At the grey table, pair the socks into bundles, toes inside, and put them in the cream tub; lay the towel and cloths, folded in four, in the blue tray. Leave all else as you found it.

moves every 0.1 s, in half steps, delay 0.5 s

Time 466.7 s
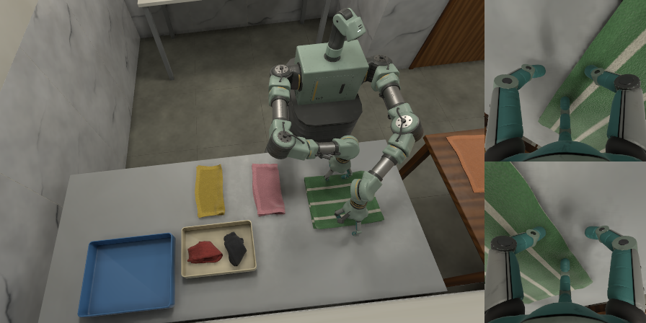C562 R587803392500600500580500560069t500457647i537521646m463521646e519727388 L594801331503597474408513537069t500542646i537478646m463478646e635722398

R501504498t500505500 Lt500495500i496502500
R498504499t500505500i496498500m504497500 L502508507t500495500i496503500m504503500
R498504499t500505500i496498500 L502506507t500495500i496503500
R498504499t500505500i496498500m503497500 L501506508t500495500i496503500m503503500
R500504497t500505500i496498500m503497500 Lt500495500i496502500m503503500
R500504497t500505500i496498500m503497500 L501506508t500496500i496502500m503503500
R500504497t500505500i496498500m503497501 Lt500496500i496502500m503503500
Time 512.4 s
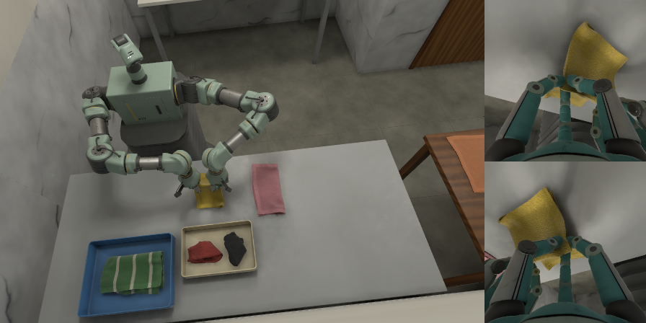C562 R427788373507600500442504581004t500488646i506503648m490506645e353719374 L452789375493600498458496409006t500511645i506496647m487493644e505715424

R495440496 L497440495
R495438496496500499500 L497438495496500499500
R497440495 L497440495
R497454498 L497454498
L496472499
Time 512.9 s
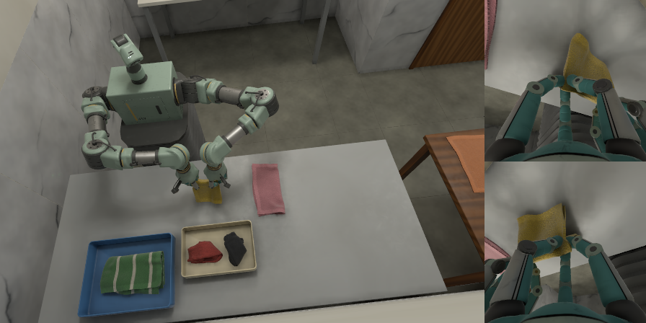C562 R427779372507600498442506581004t500488646i506503648m490506645e352712375 L452779375493600496458494409006t500511645i506496647m487493644e505709426

hold
hold
hold
hold
L498496503
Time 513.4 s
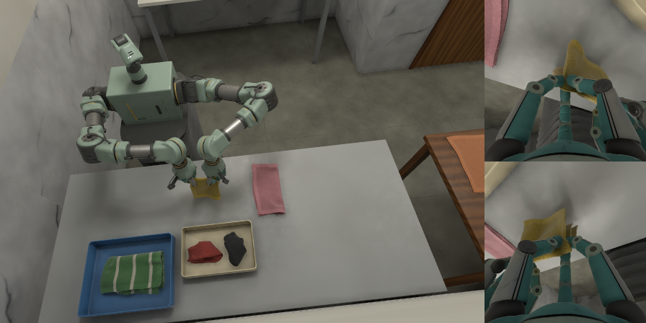C562 R426770371507600496442508581004t500488646i506503648m490506645e352706377 L452770373493600494458492409006t500511645i506496647m487493644e504705427

hold
hold
hold
hold
hold
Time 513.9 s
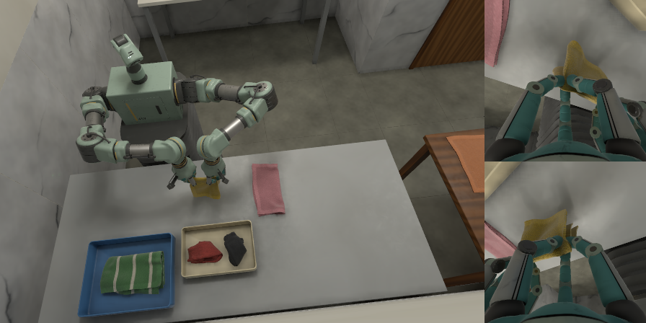C562 R426769371507600496442508581004t500488646i506503648m490506645e352706377 L452770373494600494458492409006t500511645i506496647m487493644e503705427

hold
hold
hold
hold
hold
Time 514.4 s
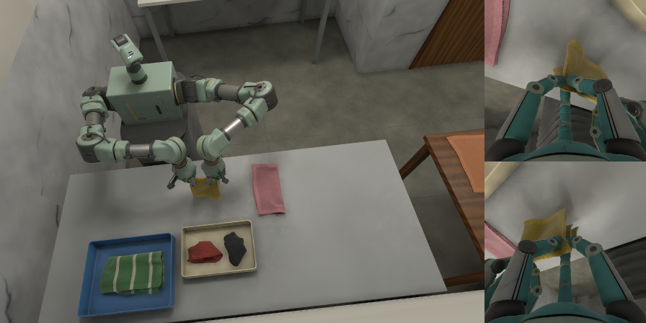C562 R426769371507600496442508581004t500488646i506503648m490506645e352706377 L452769373494600494458492409006t500511645i506496647m487493644e503705427

hold
hold
hold
hold
hold
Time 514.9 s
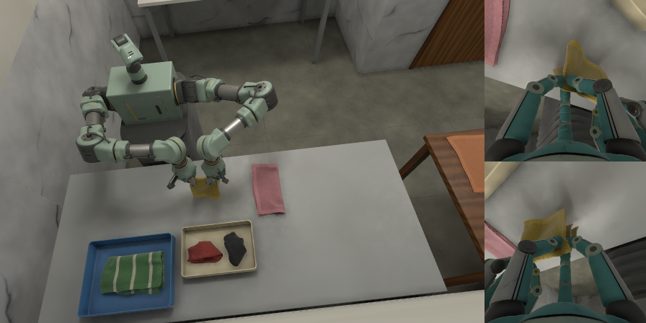C562 R426769371507600496442508581004t500488646i506503648m490506645e352706377 L452769373494600494458492409006t500511645i506496647m487493644e503705427

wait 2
R483484486493500499500 L483484486493500499500
R467472471488500499500 L467472471488500499500
R454462458484500498500 L454462458484500498500
R448458453483500499500 L448458453483500499500
R447458451481500498500 L447458451481500498500
R450460450481500498500 L450460450480500499500
R450462450481500498500m522487484 L450462450481500498500
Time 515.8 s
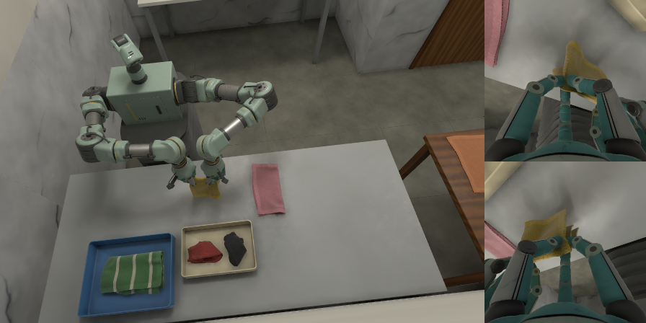C562 R425768369507600493442510581004t500487646i506503648m490506645e350704377 L450768372494599492458490410006t500511645i506496647m487493644e502704426

R448464449481500498500 L448466449481500498500
R450468447481500498500e452488496 L448468446481500498500
R448472446483500499500e454494494 L450472447480500499500
R449478445483500499500e457496494 L451476446480500499500
R451482446481500498500 L451482446480500499500
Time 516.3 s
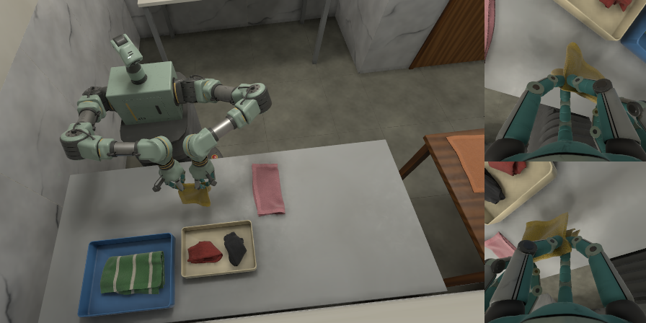C562 R415761359509598482442520579004t500487646i506503648m490506645e340698377 L441761361495598480458480411006t500511645i506496647m487493644e496699420

R451486443481502498500 L451486443481500498500
R451490443481500498500 L449490442481500498500
R448490441481500498500 L448490441481500498500
R446492439480500499500 L446492439481500498500
R446492439480500499500 L446492439481500498500
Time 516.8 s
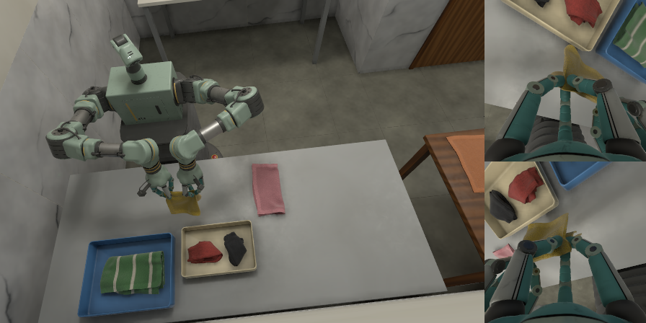C562 R406756348510595470442530576004t500487646i506503648m490505645e330696376 L431756350496595468458469415006t500511645i506496647m488493644e489696412

R447494438481500498500 L444494438480500499500
R446494437481500498500 L447494438480500499500
R447496435481500498500 L447494435480500499500
R447494435481500498500 L448494433481500498500
R448494433481500498500 L448494433481500498500
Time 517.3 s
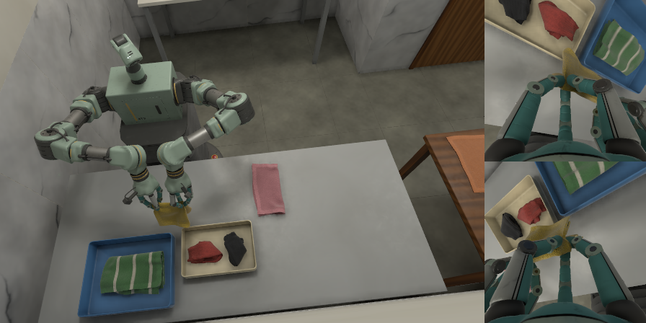C562 R396754336511590458443540572004t500487646i506503648m490505644e321695375 L421754338497590457458460419006t500511645i506496647m488493644e480695404

R451496433481500498500 L451494433480500497500e442508464
R454496433481500498500 L455496434480500497500e443510465
R458496434481500498500 L460496435480500497500
R462496435481500498500 L462496435480500499500
R467498436481500498500 L467496436480500499500
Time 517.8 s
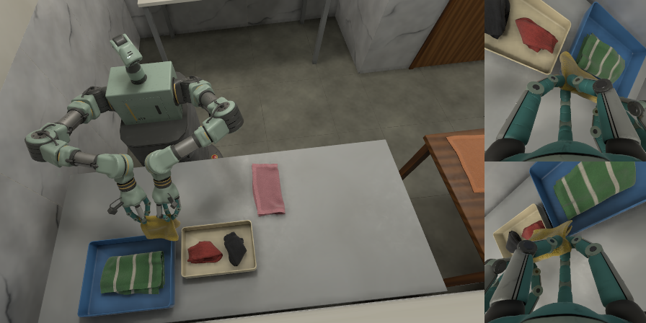C562 R386753322512584447443549566004t500487646i506503647m491505644e312698375 L411754324498584446457451424006t500512646i506496647m488493644e469696397

R472498435480500499500 L472498435480502499500
R477500436481500498500 L477500436481502498500
R481500434481500498500 L481500434481500498500
R482504435483500499500 L482504435484500498500
R484506434483500499500 L485506435484500498500
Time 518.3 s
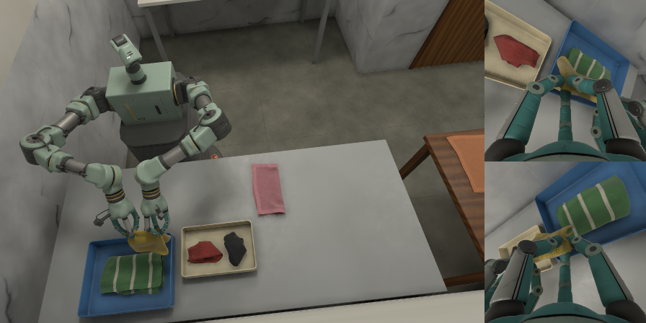C562 R378753308513577438444558560004t500487646i506503647m491505644e306701374 L403753311499577436457442431006t500512646i506496647m488494644e460698391

R485512435484502498500 L485512435484500498500
R487514433484500498500 L488514434483500499500
R488518434484500498500 L488518434483500499500
R489518433484500498500 L491518434483500499500
R492520435484500500500 L492522435484500498500
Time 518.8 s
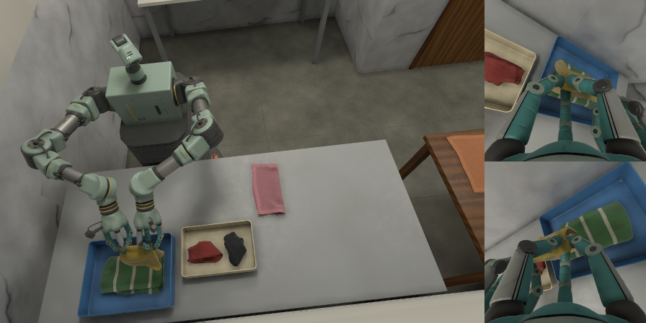C562 R374754295514569429445565552004t500487646i506503647m491505644e305707372 L399754297500569428456435438005t500512646i506496647m488494643e452703386

R495522435486500499500 L495522435484500498500
R498524435483500499500 L498524435484500498500
R500524436484500498500 L500524436486500499500
R500518454 L500518454487500500500
hold
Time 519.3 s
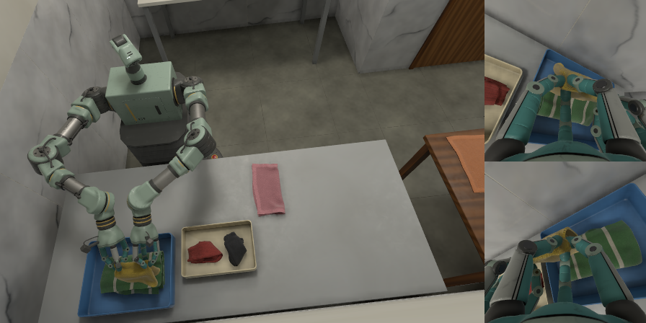C562 R372757281514562422446570546004t500487646i506503647m491505644e307714369 L397757283500561421455430445005t500512646i506496647m488494643e445712381

L502500494
hold
hold
L500498503500500500500
hold
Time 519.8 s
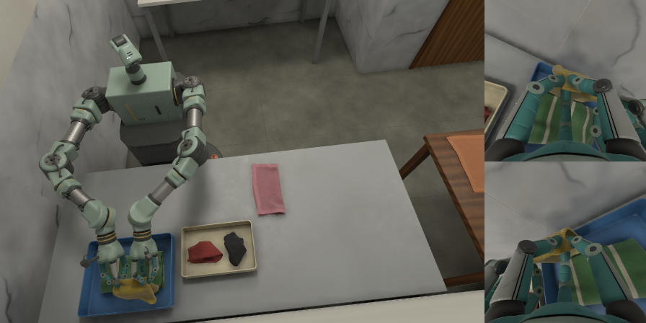C562 R372762269515555418446574540004t500487646i506503647m491505644e312722367 L397762271501554416455425451005t500512646i506496647m488494643e438720378

hold
R500496503
L501496506
hold
hold
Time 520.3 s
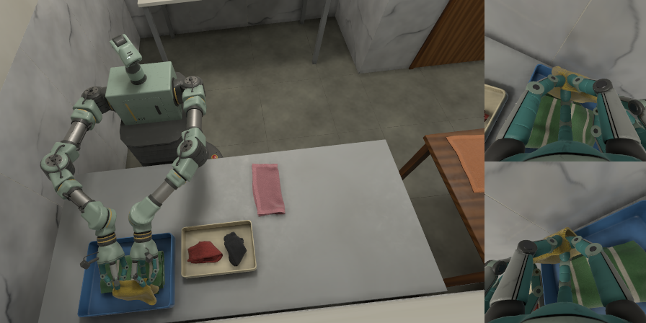C562 R372762269515554417446575539004t500487646i506503647m491505644e312723367 L397762271501554416455425452005t500512646i506496647m488494643e438721378

hold
hold
R501498506 L502496504
R502496507 L502496507
hold
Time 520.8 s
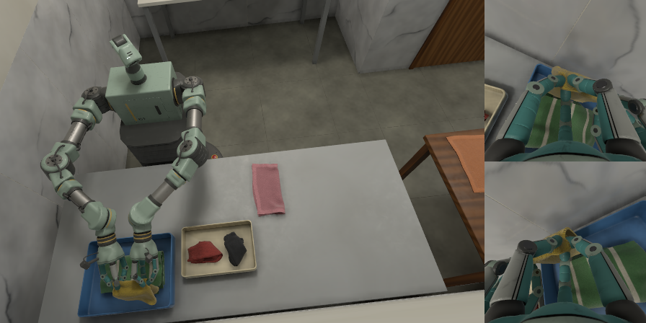C562 R372762269515554417446575539004t500487646i506503647m491505644e312723367 L397762271501554416455425451005t500512646i506496647m488494643e438721378

hold
hold
hold
hold
hold
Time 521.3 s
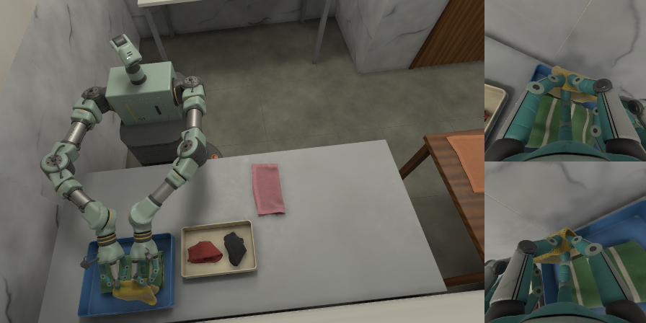C562 R372762269515554417446575539004t500487646i506503647m491505644e312722367 L397762272501554416455425451005t500512646i506496647m488494643e438720378

R501512493497500500500 L501512493497500500500
R501526483493500499500 L501526483493500499500
R500538477490500500500 L500538477491500498500
R500540477488500499500 L500538477488500499500
R500534484488500499500 L501534486488500499500
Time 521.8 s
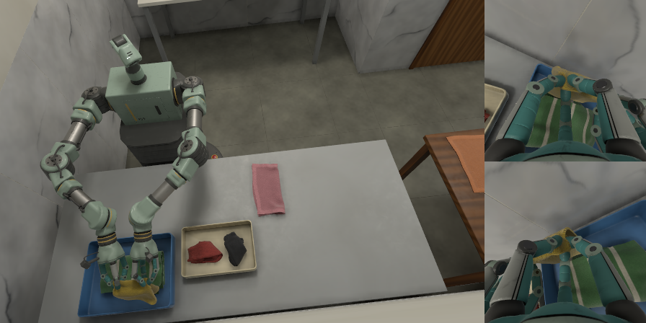C562 R372762269515554417446575539004t500487646i506503647m491505644e312722367 L397762272501554416455425451005t500512646i506496647m488494643e438720378

R498528493490500500500 L501526493488500499500
R499520504 L499520504
R499514512500500500500 L499514514498500499500
R497510523 L499512524503500500500
R495508532506500499500 L500508533504500501500
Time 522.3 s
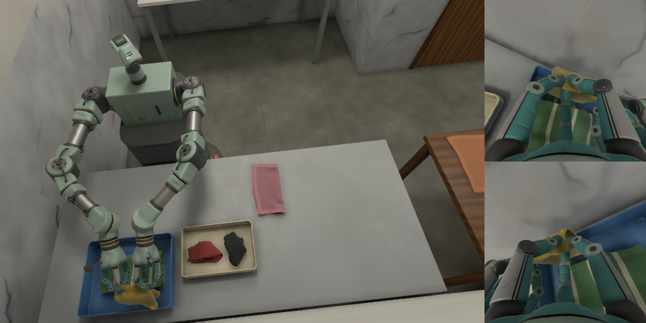C562 R372768265515550415447577535004t500487646i506503647m491504644e314729366 L397768267501550413454423455005t500512646i506496647m488494643e435727377

R496506540506500499500 L498506542506500502500
R497504546507500501500 L497504546507500501500
R497506549e480486502 L496504548507500501500e519484505
R496506548506500502500 L497506546507500501500e515482504
R495510545509500502500 L497510546507500501500
